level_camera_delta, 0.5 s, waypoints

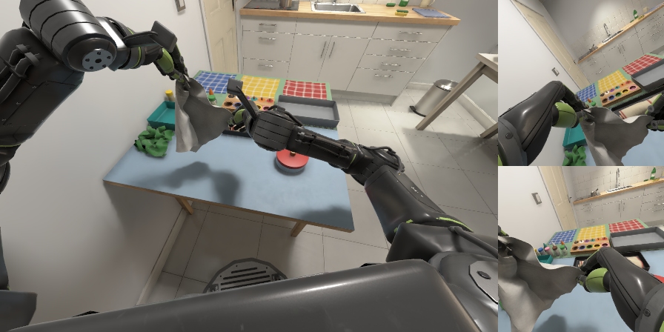R -57 315 413, -69 63 35, 40 -7 92, 0, tips 14 48 123, 22 53 126, 4 45 124, -13 47 121, -27 49 109. L -169 192 432, 13 90 42, -8 44 -90, 0, tips 14 -42 124, 22 -53 126, 5 -51 125, -13 -47 122, -28 -49 110. Base. Camera 516, 0 79 61, 100 0 0

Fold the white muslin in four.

R512476485499491482500t506535477i497474488m501491495r500500500l500500500 L487509492492510495501t506459475i496527487m500512494r500500500l500500500
